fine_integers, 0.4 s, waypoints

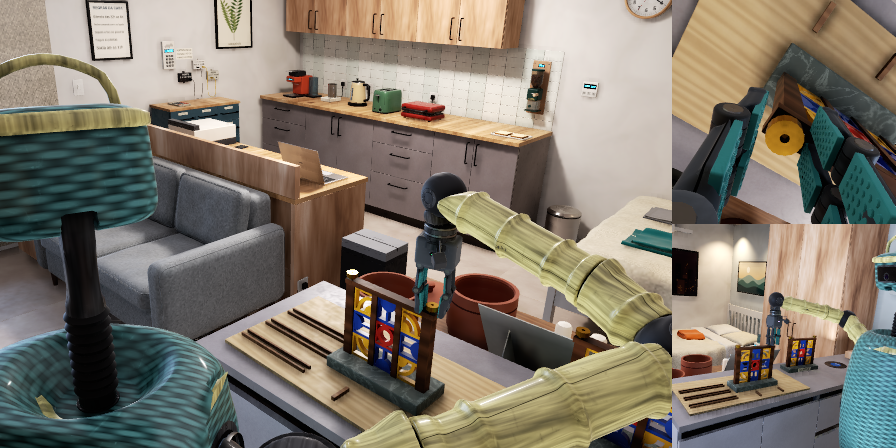R 634 -383 257, -1 0 -100, 30 95 -1, 35. Base. Camera -429 -320 821, 93 12 -36, 15 -99 4
63351,-38289,25691,-4740,-30970,61,3497,0,0,0

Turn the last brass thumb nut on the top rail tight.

63300,-38298,25657,-3617,-31117,43,1,46,5,-1
